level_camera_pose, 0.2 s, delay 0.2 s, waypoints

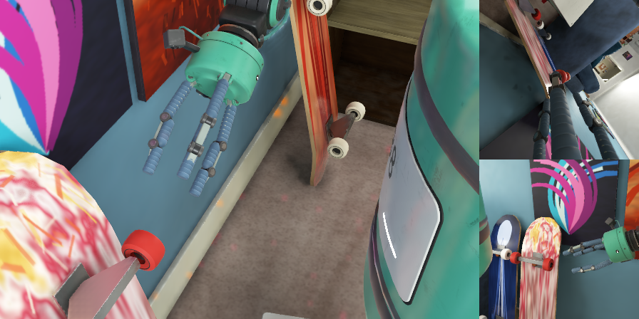R -80 525 532, -36 44 -82, 92 4 -38, 66. Camera 1154, 0 68 73, 100 0 0
R480631383464544418592504462066

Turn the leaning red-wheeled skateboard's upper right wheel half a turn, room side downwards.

R479636381461528412587478455066
